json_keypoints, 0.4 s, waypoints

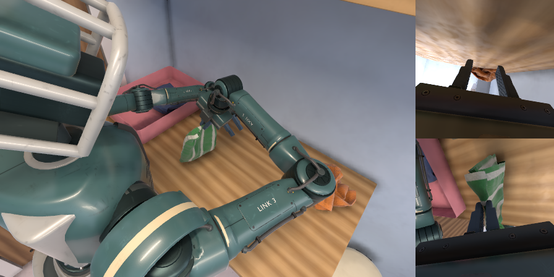R 425 56 953, 1 42 -91, 0 -91 -42, 7. L 607 45 806, -3 -81 -58, 100 -3 0, 45. Base. Camera 19 -340 1475, 50 47 -72, 70 -72 2
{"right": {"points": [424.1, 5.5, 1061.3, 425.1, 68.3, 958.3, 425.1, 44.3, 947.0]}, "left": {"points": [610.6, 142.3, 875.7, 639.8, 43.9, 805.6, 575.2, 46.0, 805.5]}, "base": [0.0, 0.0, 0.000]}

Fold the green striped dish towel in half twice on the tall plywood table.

{"right": {"points": [424.3, -39.7, 1056.6, 425.0, 23.1, 953.6, 425.1, 1.5, 943.2]}, "left": {"points": [610.6, 142.5, 875.7, 639.9, 44.1, 805.7, 575.2, 46.2, 805.5]}, "base": [-0.1, 0.0, 0.000]}
